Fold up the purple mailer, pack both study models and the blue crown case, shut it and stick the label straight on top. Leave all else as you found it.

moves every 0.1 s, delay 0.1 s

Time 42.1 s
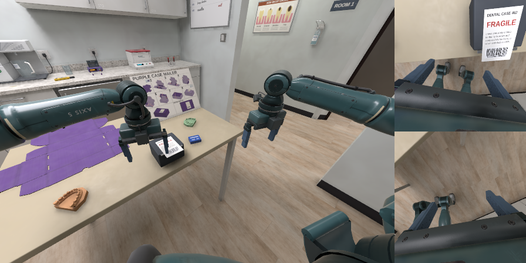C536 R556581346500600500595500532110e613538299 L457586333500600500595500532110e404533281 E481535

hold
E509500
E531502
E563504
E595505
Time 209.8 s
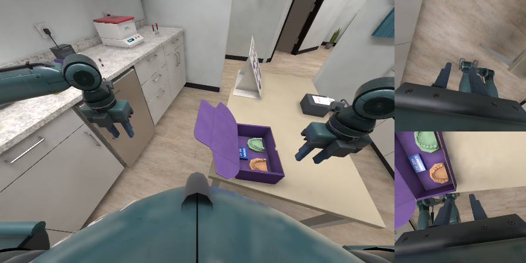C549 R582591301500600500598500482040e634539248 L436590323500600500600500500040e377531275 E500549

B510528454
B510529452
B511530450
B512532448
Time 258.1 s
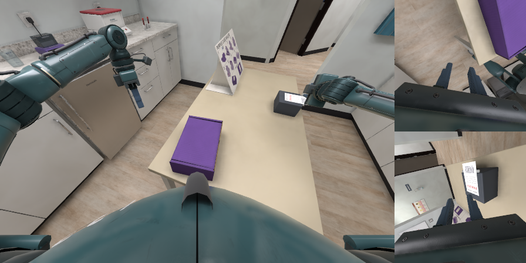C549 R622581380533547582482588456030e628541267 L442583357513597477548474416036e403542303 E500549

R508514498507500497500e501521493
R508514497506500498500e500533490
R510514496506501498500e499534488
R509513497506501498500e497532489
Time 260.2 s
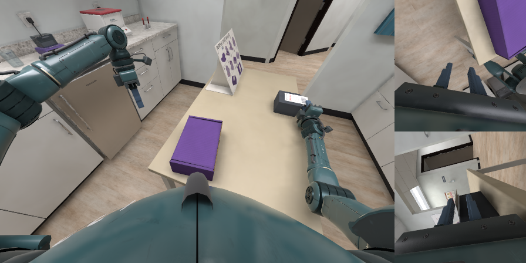C549 R642603393539500592500600500027e587598274 L442583357512597477548474416036e403542303 E500549

hold
hold
R500501500
hold
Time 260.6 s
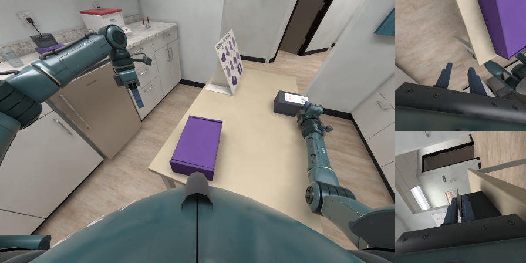C549 R642602393539499592500600501006e587598275 L442583357513597477548474416036e403542303 E500549

hold
hold
R506507498
R512506495
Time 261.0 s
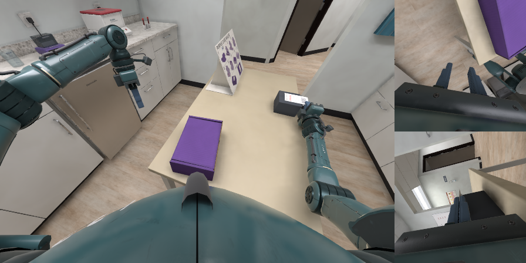C549 R643601393539498592500600502000e587598275 L442583357513597477548474416036e403542303 E500549

R519505492e518495493
R523502491e520493492
R520495492e522492491
R518482493
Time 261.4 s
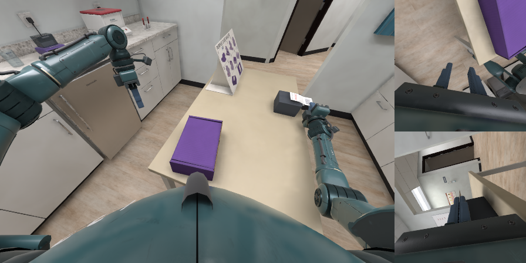C549 R648602390539500592500600500000e592596272 L442583357512597477548474416036e403542303 E500549

R517474493500500499500
R515471495499500497500e527484488
R511466497497500493500e527481490
R506461499495500489500e529476490
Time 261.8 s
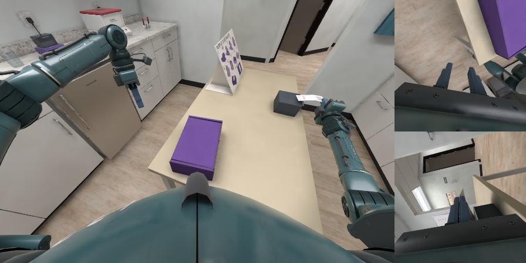C549 R655592388539500592502600500000e604591267 L442583357512597477548474416036e403542303 E500549

R503459500495500486500e528473491
R502462500495500486500e525472494
R501475500496500491500e516480496
R500492500498499497500
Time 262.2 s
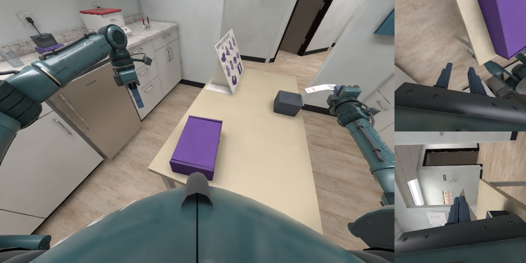C549 R656575387539500592521597492000e616579263 L442583357512597477548474416036e403542303 E500549

hold
hold
R500476501
R497454501
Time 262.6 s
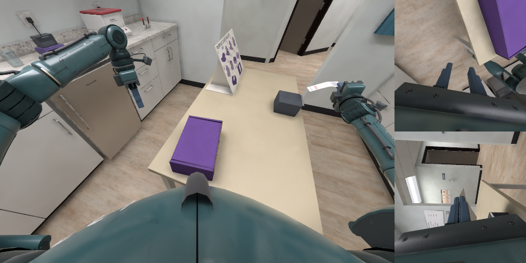C549 R656573387538500592524597490000e618577263 L442583357512597477548474416036e403542303 E500549

R484452496500498498500
R468466493499496497500
R456481491499494497500e510487486
R450493490499493496500e507494486
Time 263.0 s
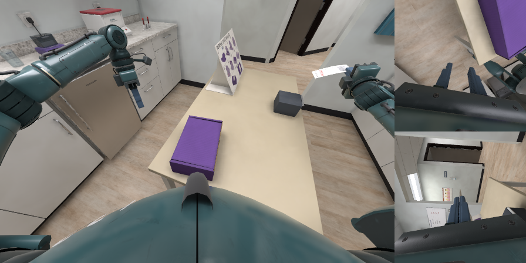C549 R649556385536500593526596490000e625566260 L442583357512597477548474416036e403542303 E500549

R447498490499492496500e504499488
R446499490499492496500e503499491
R447499489499492496500
R446500489499492496500
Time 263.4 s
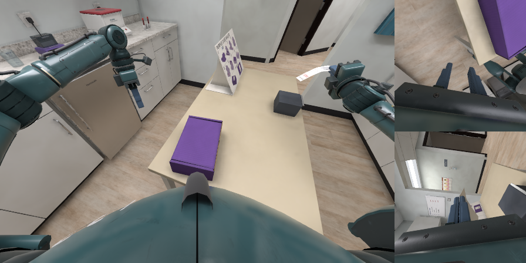C549 R625554380525500597533594491000e627564254 L442583357512597477548474416036e403542303 E500549

R446499489499492496500
R445500489499492496500e498503503
R446500490499492496500e497504506
R446499490499492496500e494508509
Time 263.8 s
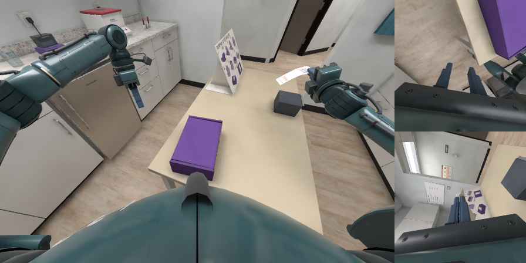C549 R601554375513501599540592494000e627565254 L442583357512597477548474416036e403542303 E500549

R445499489499492496500e492510512
R445500488499492496500e490511514
R446500489499493496500e488512517
R446499489499493496500
